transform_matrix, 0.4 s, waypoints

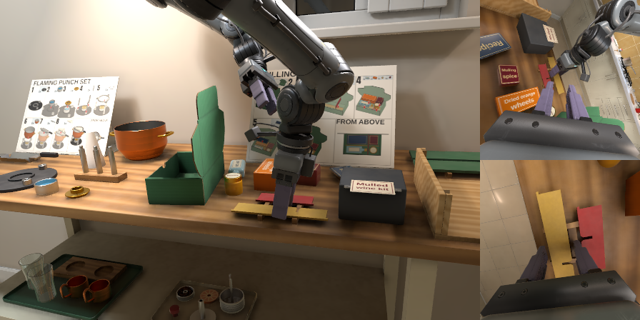R 407 -134 27, -15 10 -98, 60 80 0, 52. L 456 48 204, -9 -82 -56, -78 -30 55, 28. Base. Camera 137 -738 336, 28 91 -30, 95 -31 -6
right matrix: -0.790 0.595 -0.145 0.407 0.587 0.803 0.103 -0.134 0.178 -0.004 -0.984 0.027; gripper: 0.052
left matrix: 0.620 -0.780 -0.085 0.456 -0.486 -0.296 -0.822 0.048 0.616 0.551 -0.563 0.204; gripper: 0.028
base: 0.000 0.000 0.000

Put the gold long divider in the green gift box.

right matrix: -0.791 0.595 -0.140 0.407 0.587 0.804 0.100 -0.133 0.172 -0.003 -0.985 0.027; gripper: 0.048
left matrix: 0.620 -0.780 -0.085 0.455 -0.486 -0.296 -0.822 0.048 0.616 0.551 -0.563 0.204
